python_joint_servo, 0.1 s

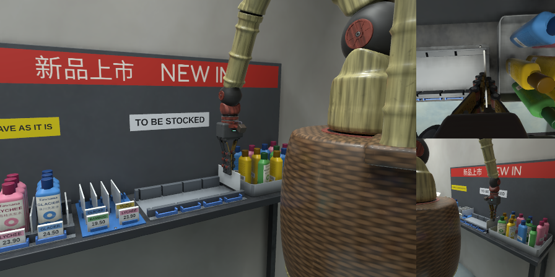R joints 24 23 46 88 0 23 1, 504 -208 87, 0 0 -100, -42 -91 0, 3. Torso joints 417. Base. Camera -35 662 368, 58 -80 -16, -81 -59 0
arm.servo_j([0.416, 0.398, 0.803, 1.534, 0.002, 0.400, 0.011])
arm.gripper.move(0.003)
torso.move(0.417)
base.move(0.000, 0.000, 0.000)

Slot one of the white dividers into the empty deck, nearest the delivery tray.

arm.servo_j([0.416, 0.409, 0.806, 1.527, 0.011, 0.392, -0.001])
arm.gripper.move(0.000)
